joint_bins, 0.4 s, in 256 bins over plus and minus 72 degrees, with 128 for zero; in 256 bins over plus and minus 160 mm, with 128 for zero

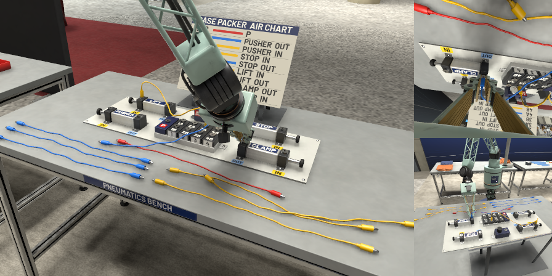R joints 34 55 92 105 24 -132, 974 -478 85, 71 0 -71, 0 100 0, 12. Torso joints 168. Camera 128 -725 567, 80 34 -49, 41 -91 3

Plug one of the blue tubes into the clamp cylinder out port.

128 129 128 130 128 126 0 128
